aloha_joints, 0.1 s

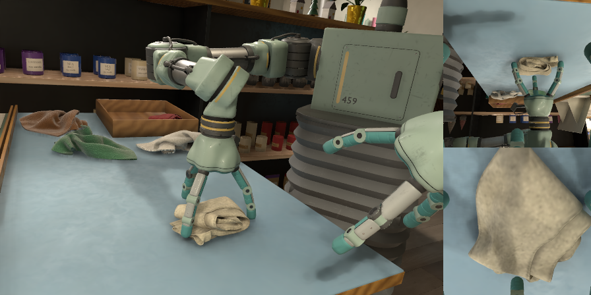R joints 82 40 -88 103 -131 108 143, 493 -192 23, 0 -1 -100, 41 91 0, 142, tips 0 -82 146, 71 41 147, -71 41 146. L joints 92 25 -88 63 -84 104 7, 556 67 152, -30 -57 -77, 94 -6 -32, 142, tips 0 82 147, 71 -41 147, -71 -41 147. Torso joints 285. Base. Camera 996 91 320, -85 -45 -28, -50 86 10
[1.598, 0.443, -1.529, 1.099, -1.462, 1.819, 0.121, 1.00, 0.000, 0.082, 0.147, 0.071, -0.041, 0.147, -0.071, -0.041, 0.147, 1.438, 0.690, -1.531, 1.806, -2.292, 1.886, 2.504, 1.00, 0.000, -0.082, 0.146, 0.071, 0.041, 0.147, -0.071, 0.041, 0.146, 0.285, 0.000, 0.000, 0.000]

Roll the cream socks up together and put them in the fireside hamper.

[1.598, 0.443, -1.529, 1.099, -1.462, 1.819, 0.121, 1.00, 0.000, 0.082, 0.147, 0.071, -0.041, 0.147, -0.071, -0.041, 0.147, 1.427, 0.690, -1.533, 1.804, -2.298, 1.877, 2.507, 1.00, 0.000, -0.083, 0.147, 0.071, 0.041, 0.147, -0.071, 0.041, 0.146, 0.285, 0.000, 0.000, 0.000]
